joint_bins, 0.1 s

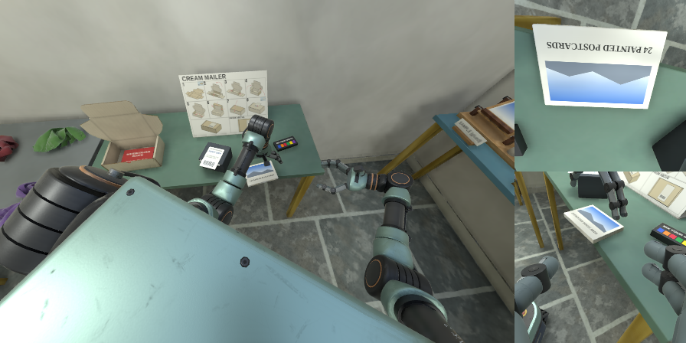R joints 28 2 60 71 -95 -12, 543 -36 124, -9 94 -34, 98 14 12, 79, tips 0 -48 146, 12 48 146, -12 48 147. L joints 17 -3 94 -3 -111 -45, 498 223 68, -1 0 -100, -71 71 1, 126, tips 0 97 130, 12 -96 133, -12 -96 133. Torso joints 766. Base. Head 28 58. Camera 115 32 713, 46 25 -85, 47 -88 0

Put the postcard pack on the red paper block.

128 128 128 128 128 128 161 128 128 128 128 128 128 128 128 128 128 128 127 128 129 128 255 128 128 128 128 128 128 128 128 128 128 128 128 128 128 128
